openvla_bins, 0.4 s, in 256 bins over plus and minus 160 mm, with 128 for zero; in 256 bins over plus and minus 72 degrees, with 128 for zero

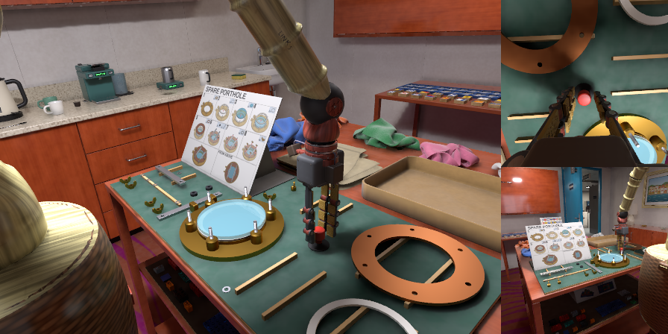R 150 137 745, 5 93 37, -79 26 -55, 40. Base. Camera 487, -8 -91 -40

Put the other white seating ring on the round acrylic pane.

122 109 115 128 128 128 58 128 128 128
